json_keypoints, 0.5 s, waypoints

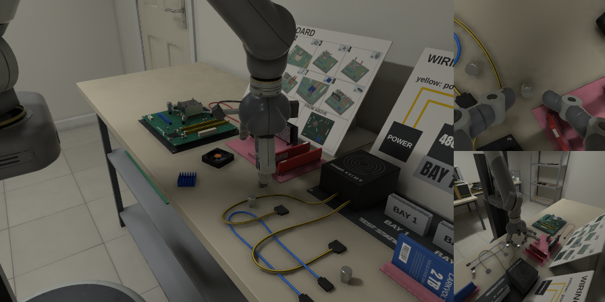R 525 -243 47, 2 5 -100, 47 88 6, 31, tips 0 -28 176, 30 125 157, 0 26 178, -30 125 157. Camera 143 -760 434, 44 76 -47, 86 -51 -2
{"arm": {"points": [521.9, -249.1, 166.6, 512.9, -265.3, 45.4, 536.7, -220.6, 48.3], "thumb": [0.0, -28.2, 176.0], "index": [30.3, 124.7, 156.9], "middle": [0.0, 25.9, 178.0], "ring": [-30.3, 124.7, 156.7]}}

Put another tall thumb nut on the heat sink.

{"arm": {"points": [521.2, -249.9, 147.2, 518.1, -257.9, 26.4, 533.4, -229.7, 28.4], "thumb": [0.0, -21.7, 175.1], "index": [30.3, 123.7, 157.9], "middle": [0.0, 18.5, 177.1], "ring": [-30.3, 123.7, 157.7]}}
